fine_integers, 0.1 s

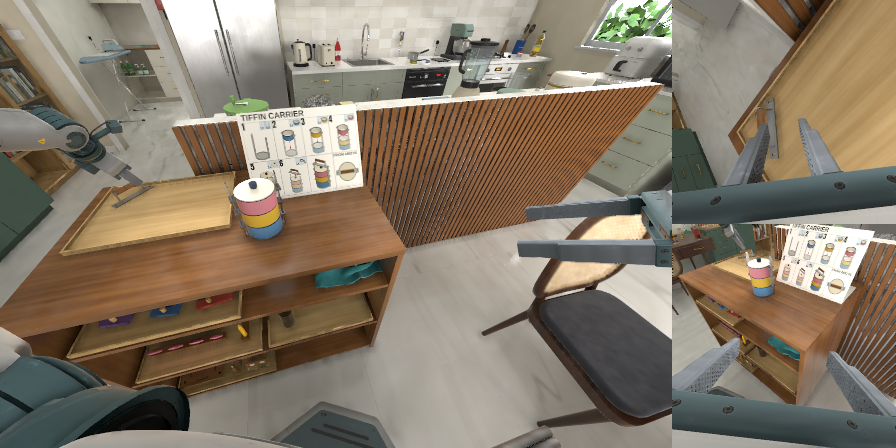R 465 -238 253, 31 78 -54, 88 -46 -16, 128. L 595 815 123, 47 39 -79, -10 -87 -49, 43. Base. Camera 134 20 517, 70 16 -69, 23 -97 0
46516,-23804,25283,-20377,-11192,-9802,12800,59478,81456,12300,-25824,3014,-6117,4328,0,0,0

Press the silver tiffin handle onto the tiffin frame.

46515,-23814,25279,-20364,-11184,-9798,12800,60012,87340,9991,-25219,3494,-5613,4328,0,0,1
